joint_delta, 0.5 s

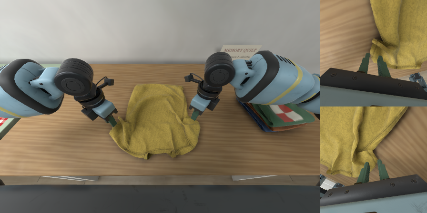R joints 116 39 -83 113 89 -94 24, 461 -150 854, -4 3 -100, 76 -65 -5, 24. L joints 112 50 -79 123 89 -94 41, 428 197 855, -2 -5 -100, -52 -85 6, 24. Torso joints 333. Base. Head 0 52. Camera 213 0 1226, 62 0 -79, 0 -100 0

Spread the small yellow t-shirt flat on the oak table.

R465499483492462525500500 L462501481496454528506500 E501500
